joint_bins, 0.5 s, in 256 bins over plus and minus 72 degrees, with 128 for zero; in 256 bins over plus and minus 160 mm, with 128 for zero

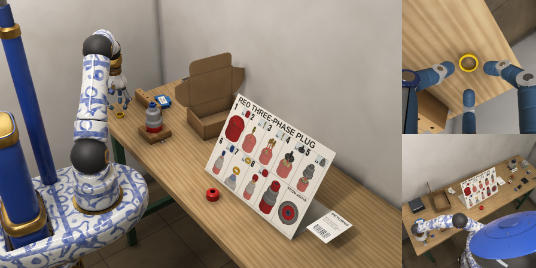R joints -60 44 7 79 -6 58 -54, 295 497 918, 0 0 -100, -54 84 0, 44, tips 0 -30 147, 26 15 147, -26 15 147. Torso joints 532. Base. Camera -125 -1140 1980, 35 72 -59, 89 -45 -2

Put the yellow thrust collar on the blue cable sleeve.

126 134 125 131 130 119 127 79 128 128 128 128 128 128 128 128 128 128 128 128 128
